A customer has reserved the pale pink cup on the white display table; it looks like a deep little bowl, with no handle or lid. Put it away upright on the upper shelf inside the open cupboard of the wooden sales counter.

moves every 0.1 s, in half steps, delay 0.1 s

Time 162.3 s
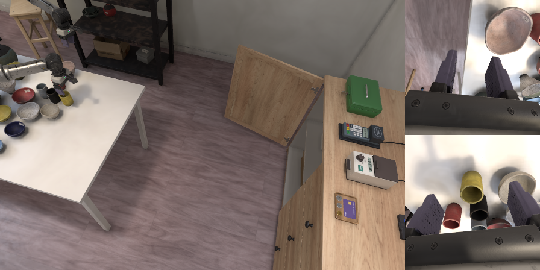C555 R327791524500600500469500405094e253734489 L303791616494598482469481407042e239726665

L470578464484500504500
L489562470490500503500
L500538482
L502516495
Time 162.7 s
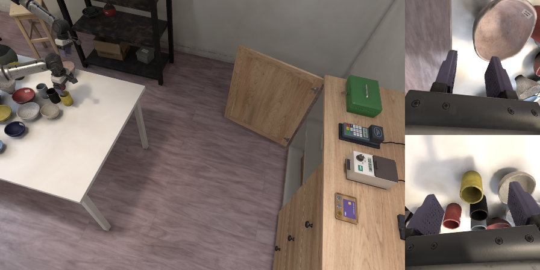C555 R327791523500600500469500405094e253734489 L298805609491596472469470410042e235731658

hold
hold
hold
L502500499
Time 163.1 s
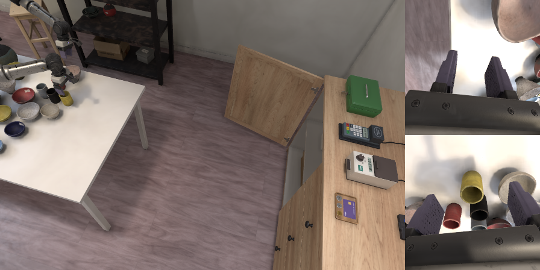C555 R327791524500600500469500405094e253734489 L298806609491596472469471409042e235732657

L511502490500494500500
L525506478500488500500
L536512465500482500500
L541518458500478500500
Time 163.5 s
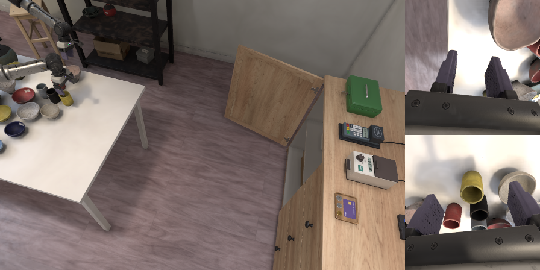C555 R327791524500600500469500405094e253734489 L301807606492596472475471408042e236734655

L539532455500476500500
L533544456500480500500
L520548465500488500500
L509546477502496499460
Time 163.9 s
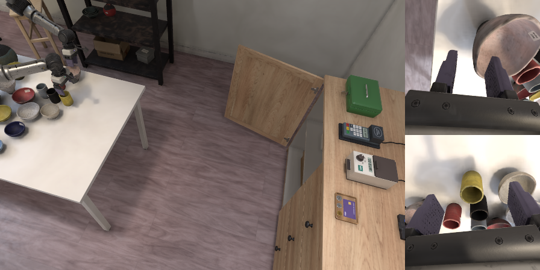C555 R327791524500600500469500405094e253734489 L309815597496596471489470405042e241740644

L501536488502500499460
L499526494500500500460
L501512497
L499504498500500500467
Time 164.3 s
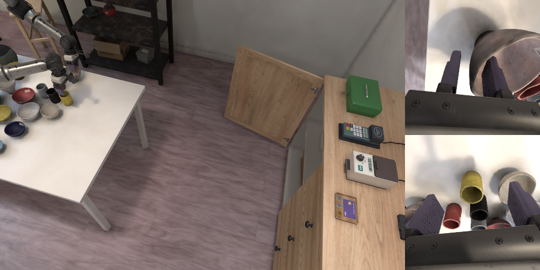C555 R327791524500600500469500405094e253734489 L309822594497596471490471405029e243743638

L500500500
hold
hold
hold
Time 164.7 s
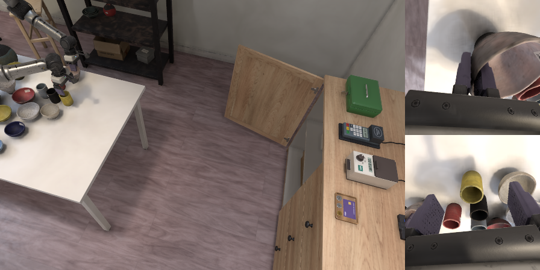C555 R327791524500600500469500405094e253734489 L309822594497596471490471405009e244743637

L500488500
L500474500
L500456500499496498500
L501440502499492498500
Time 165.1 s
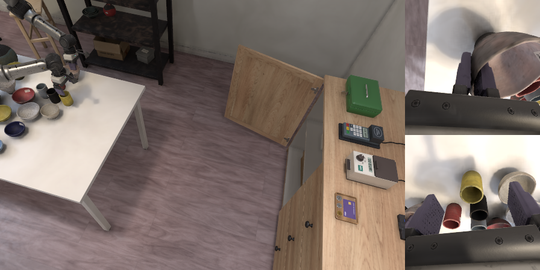C555 R327791524500600500469500405094e253734489 L309819594497596472490471405009e243742639

L503426501498486501500e477494517
L502416499498484501500
L503416496498484501500
L502426499500486500500
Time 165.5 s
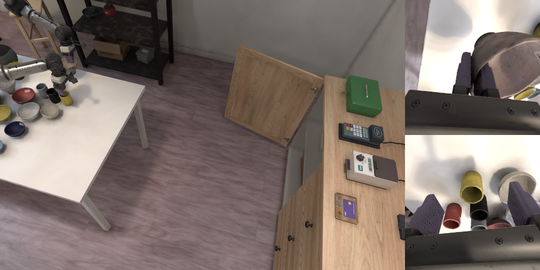C555 R327791524500600500469500405094e253734489 L309803594500596471499471404009e238741642

L504440498500488500500
L503456494497492499500
L502478495
hold
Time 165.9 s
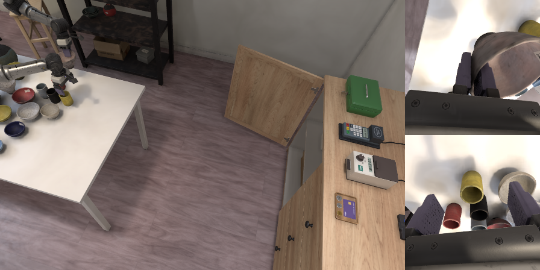C555 R327791524500600500469500405094e253734489 L310791593503596471506471405009e237740644

L500498500500500500500
hold
hold
B502500500
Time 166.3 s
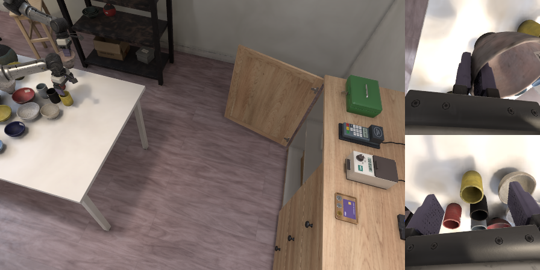C555 R327791524500600500469500405094e253734489 L310791593503596471506471405009e237740644

B505500499
B509500498
B513501497
B517501497
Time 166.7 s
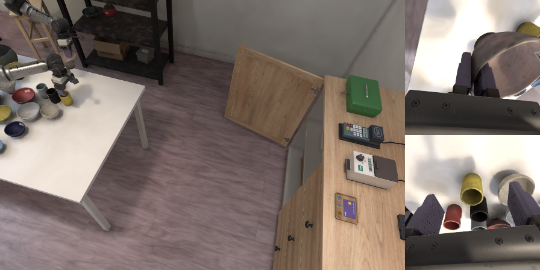C555 R329791522500600500469500405094e255734488 L312791592502596471506471405009e239740644

B521500496
B524501496
B527502495
B531501494
